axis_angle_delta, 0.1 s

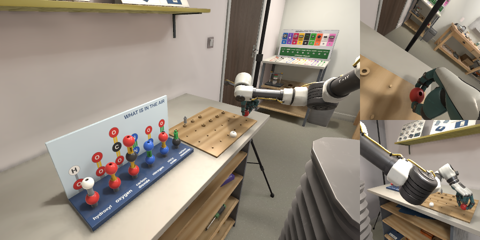R 309 -635 64, 0 0 -100, -47 -88 0, 29, tips 15 26 124, 24 70 125, 6 69 125, -9 40 59, -21 40 53. Base. Camera 338 390 520, 29 -84 -46, -95 -32 -2

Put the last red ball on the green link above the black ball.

position: 3.0 4.1 1.2; rotation: 0.00 0.01 1.00 8.1; gripper: 1.4; thumb: 0.3 2.8 -1.0; index: -0.2 -1.6 -0.4; middle: 0.0 -1.3 -0.5; ring: 0.0 0.1 -0.1; little: 0.0 0.1 -0.1
base: 0.0 0.0 0.0
